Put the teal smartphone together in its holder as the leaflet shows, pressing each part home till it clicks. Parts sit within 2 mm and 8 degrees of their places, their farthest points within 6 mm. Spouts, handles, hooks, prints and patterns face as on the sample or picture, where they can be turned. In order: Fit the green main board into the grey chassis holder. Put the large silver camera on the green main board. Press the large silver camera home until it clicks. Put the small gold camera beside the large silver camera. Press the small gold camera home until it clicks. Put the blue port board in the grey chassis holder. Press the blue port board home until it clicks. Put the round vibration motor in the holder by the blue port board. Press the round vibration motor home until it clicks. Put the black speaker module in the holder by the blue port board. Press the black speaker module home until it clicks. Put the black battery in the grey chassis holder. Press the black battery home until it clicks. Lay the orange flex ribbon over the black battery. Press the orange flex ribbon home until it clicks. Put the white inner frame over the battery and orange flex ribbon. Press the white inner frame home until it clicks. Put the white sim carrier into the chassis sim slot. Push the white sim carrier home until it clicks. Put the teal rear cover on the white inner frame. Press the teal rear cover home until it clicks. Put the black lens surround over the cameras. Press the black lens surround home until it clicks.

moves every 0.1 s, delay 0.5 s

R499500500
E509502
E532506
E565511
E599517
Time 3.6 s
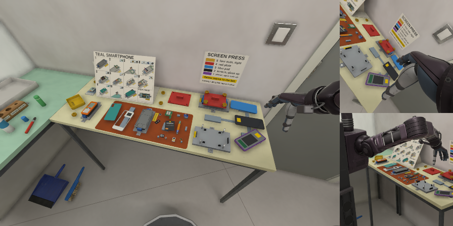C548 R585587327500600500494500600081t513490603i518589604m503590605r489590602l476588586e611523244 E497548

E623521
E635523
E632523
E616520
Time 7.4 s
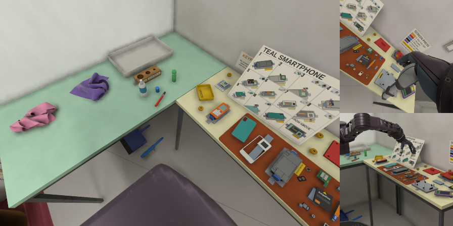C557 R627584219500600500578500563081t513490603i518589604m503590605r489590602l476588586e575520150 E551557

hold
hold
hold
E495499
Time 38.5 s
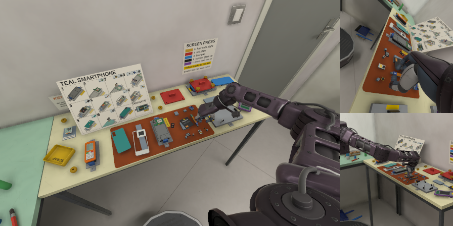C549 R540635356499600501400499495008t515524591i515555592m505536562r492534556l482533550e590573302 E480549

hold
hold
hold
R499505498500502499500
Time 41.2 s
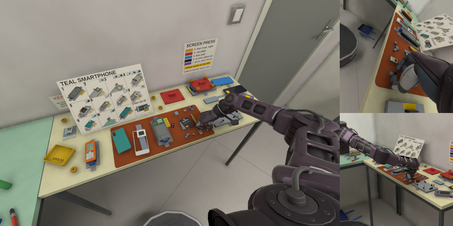C548 R542646354500600500400500495006t514526591i515553591m505536562r492534556l482533550e589577302 E480549

Rt500500499i500499499r500500499l500500499
Rt500501499i500498499m500500498r500500497l500500498
Rt501502499i501497499m500500497
Rl501500498
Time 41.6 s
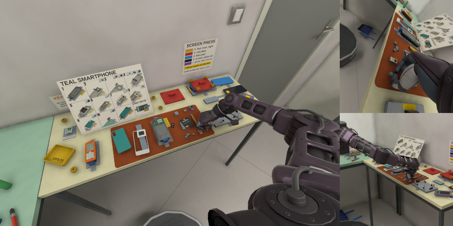C548 R542646354500600500400500495000t514529591i515548591m505536562r492534556l482533550e589577302 E480549

Rm500500497r500500498l501500498
hold
hold
R500499499m500501499r500501498l500501499
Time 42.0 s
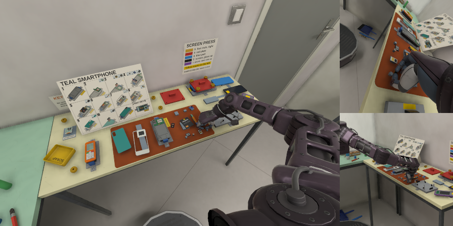C548 R542646354500600500400500495000t514529590i516548591m505536561r492534554l482533549e589577302 E480549

R500494499
R500485499
R498476499
R487474500500498500500t500503499l500500499
R473477501500496500500
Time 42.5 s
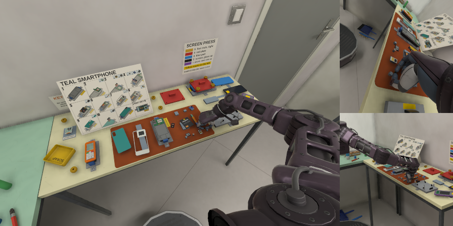C548 R542646354500600500400500495000t515529590i516547591m505536558r492534552l482533547e589577302 E480549

R459486502500494500500
R450494503500493500500
R446499503500492500500e470508522
R447500502500492500500
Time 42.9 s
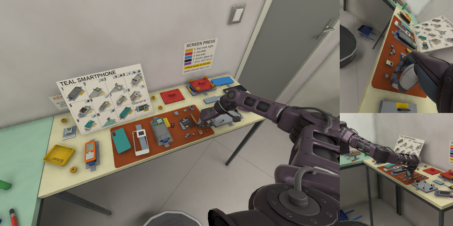C549 R541640354500600500400500495000t515529590i516547591m505537557r492535550l482534546e590575301 E480549

R447499502500492500500
R447499502500493500500
R446500502500492500500
R447500502500492500500
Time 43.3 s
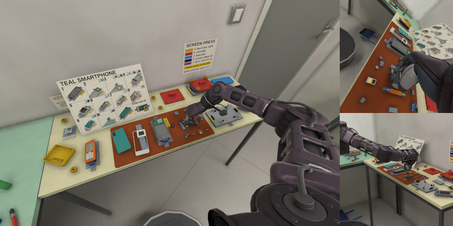C549 R524635355500600500401500486000t515529591i516547592m505537557r492535550l482534545e584576307 E480549

R450500502501493500500
R458501501501494500500
R472504500501496501500
R486507500500498501500
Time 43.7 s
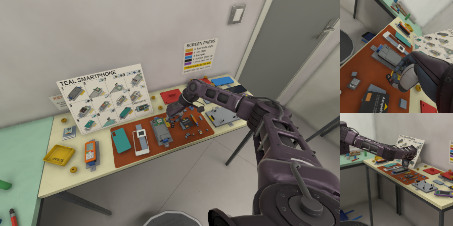C549 R499635356501600500404501473000t515529591i516547592m505537557r492535550l482534545e564580317 E480549

R495506499500499500500
hold
hold
hold
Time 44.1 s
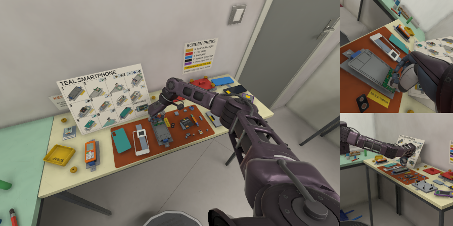C549 R482636357500600500406500465000t515529591i516547592m505537557r492535550l482534545e548582321 E480549

hold
R500502500500501500500
R500504501500502500500
R500505500e500499500
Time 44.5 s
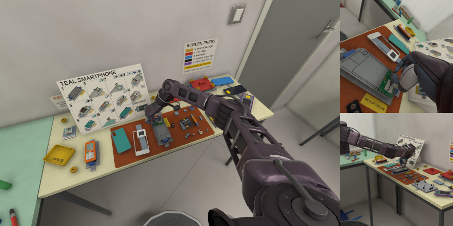C549 R480637357500600500407500464000t515529591i516547592m505537557r492535550l482534545e546583321 E480549

R499504499
hold
hold
hold
Rt500502499i500498499
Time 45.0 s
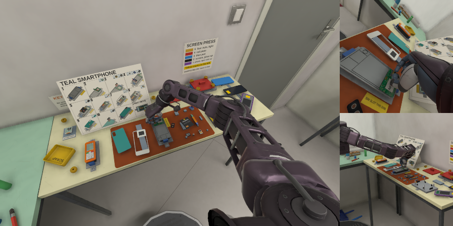C549 R481639357500600500406500466000t515529591i516547592m505537557r492535550l482534545e546583321 E480549

R500500499t500500501i500499500
Rt500498500i500502500
R500499499t500495500i500505500
R500497499t500490500i499513500m500500501r500500501l500500501
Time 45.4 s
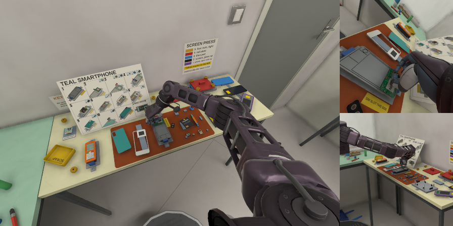C549 R481640358500600500406500466000t515529590i516547592m505537557r492535550l482534545e546583322 E480549

R499494499t499491500i498511500m500499503r500500502l500499502
R499492499t499494500m500499504l500499503
R500492499m500500504l500499503
R500494499r500500502l501499502
Rl500500501
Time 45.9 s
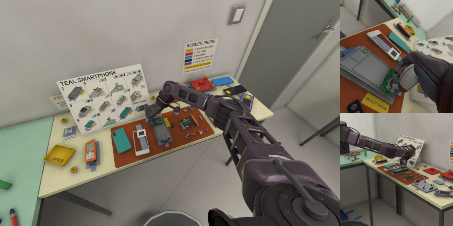C549 R481639357500600500406500466004t515527590i516550591m505537557r492535550l482534545e546583321 E480549

Rm500500501l500500501
Rr500500502l500500501
hold
hold
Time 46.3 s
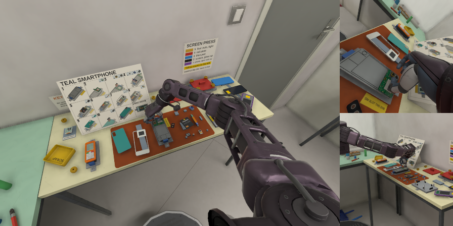C549 R481637357500600500406500466016t514519590i514559592m505536561r492535552l482533548e547582322 E480549

R497500497502498497500r500499501
R494501495503496494500
R491503494504495491500
R491505493504495490500
R494506495503496493500
R498506497
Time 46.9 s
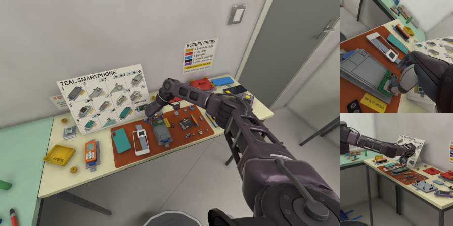C549 R481636357501600500406501465016t514519590i514559592m505537562r492535555l482533550e546581322 E480549

R500504499
R500502499500502500500
R499501500500509500500
R498501501500515500500t501500501
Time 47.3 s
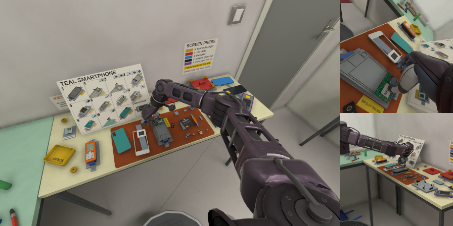C549 R478638356511599505409512460016t514519590i514559592m505537562r492534556l482533550e542580323 E480549

R499501501500512500500
R499502500500506500500
R499505499
R500508499
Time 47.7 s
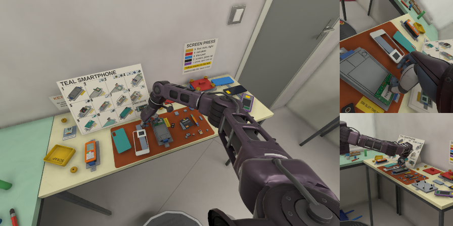C549 R478640355514599506410515459016t514519590i514559592m505537562r492534556l482533550e541581323 E480549

R500511498
R499513498t500500502
R499513498
hold
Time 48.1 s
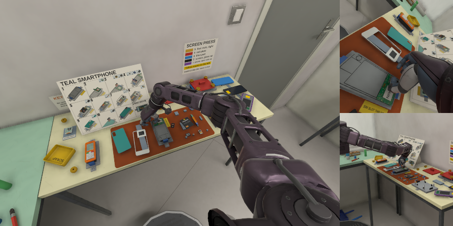C549 R477640356515599504405515474016t514519590i514559592m505537562r492534556l482533550e543581323 E480549

hold
R498508498t500499504
R498505498t500499505
R498499499
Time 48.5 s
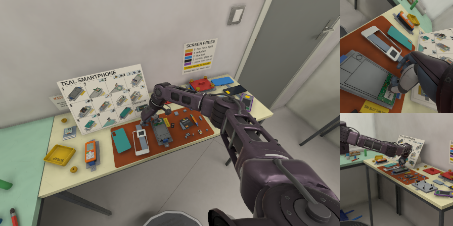C548 R477641357515599505405515474015t514520588i514559592m505537562r492534556l482533550e542582323 E480549

R499494499t501499505
R500492499
R500491499
R500493499t500500498e502494502
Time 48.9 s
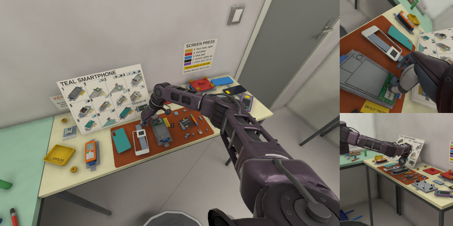C548 R477640357515599505405516474016t514520589i514559592m505537562r492534556l482533550e542581323 E480549

hold
Rt499501497
hold
Rt499498499i499502500
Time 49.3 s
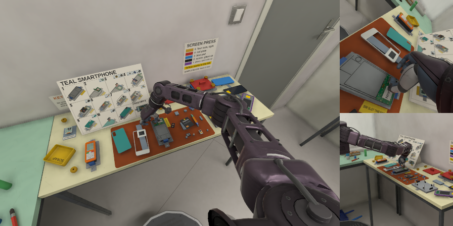C549 R478638356515599504405515474017t515519593i514559592m505537562r492534556l482533550e544580323 E480549

R501497499500502500500i500502500
R504494501500507501500i500502500
R509494504500514501500
R514496507500522501500
R517498509500528501500
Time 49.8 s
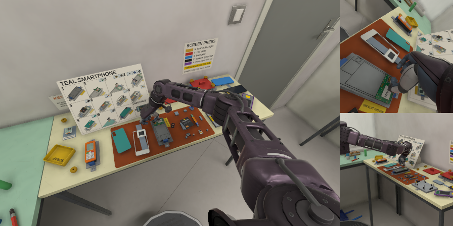C549 R478637356514599504405515474016t514519590i514560592m505537562r492534556l482533550e544579323 E480549

R519499510500531502500
R520500510501532502500
R521500511501533502500
R521500511501534502500e521495494
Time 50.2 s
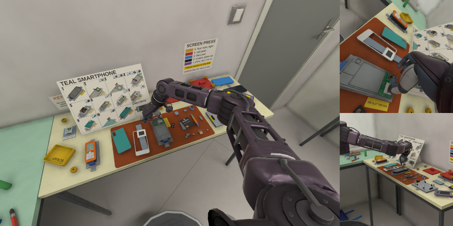C549 R481635358514599501401514493019t513517590i514562592m505537562r492534556l482533550e550578323 E480549

R521499511501534502500
R521499510501534501500
R521500510501533501500
R521499510501533501500
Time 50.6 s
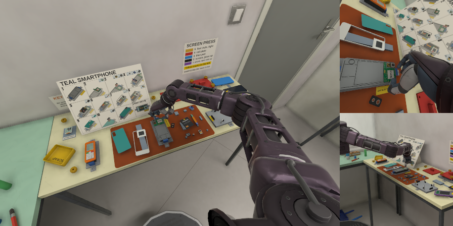C549 R490635362511599496408511538019t513517590i514562592m505537562r492534556l482533550e560578320 E480549

R521499510501533501500
R520499510502533501500
R520499511502534501500
R520500510502534500500
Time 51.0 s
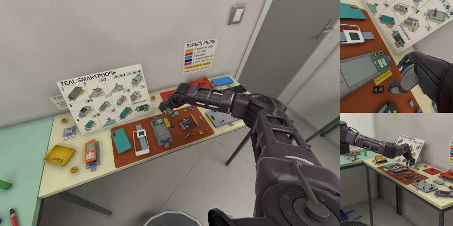C549 R497635367507600493432509573019t513517590i514562592m505537562r492534556l482533550e566577318 E480549

R520500510502533500500
R520500510502533500500e494500503
R521499510502533500500e492492507
R520499510502533499500e489487510
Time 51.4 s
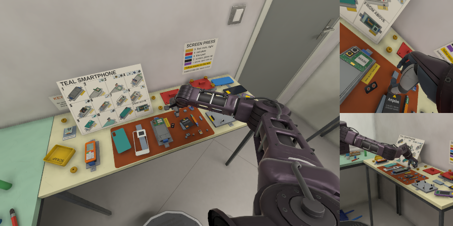C549 R507635372501600494479507598019t513517590i514562592m505537562r492534556l482533550e569579316 E480549

R519499510501533499500e486479513
R520499510501533499500e482471516
R521499510501533498500e478468516
R519499509501530498500e478474512
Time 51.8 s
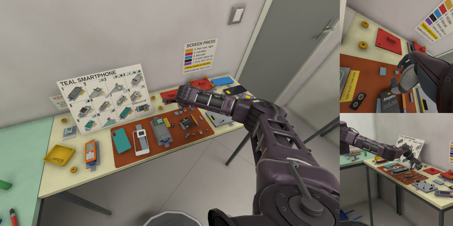C549 R515635376498600496521504598019t513517590i514562592m505537562r492534556l482533550e567580316 E480549

R516498508501525499500e478482510
R511498506501518499500e483489506
R506498503501512499500e487495504
R503499500
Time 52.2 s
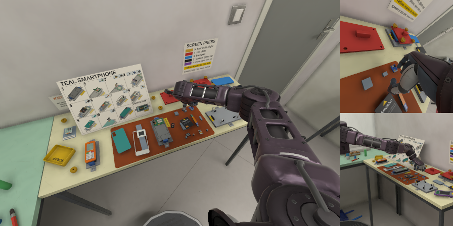C549 R524635381498600498564502576019t513517590i514562592m505537562r492534556l482533550e561572321 E480549

hold
R500500499500500500500
hold
hold
